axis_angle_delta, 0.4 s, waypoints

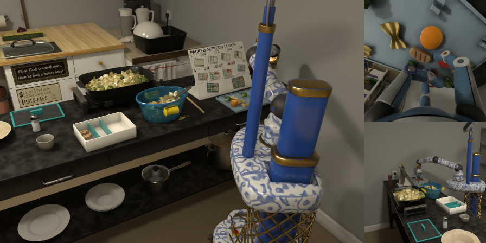R 638 -80 869, -1 0 -100, 50 -87 -1, 41, tips 0 28 102, 25 14 147, -25 15 147. Base. Camera -1202 434 1690, 87 0 -50, 1 -100 2

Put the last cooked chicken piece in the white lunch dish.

position: -0.1 0.1 -1.3; rotation: 0.89 0.44 -0.05 1.8; gripper: 4.1; thumb: 0.0 0.0 -0.1; index: 0.0 0.1 0.0; middle: 0.0 0.0 0.0
base: 0.0 0.0 0.0
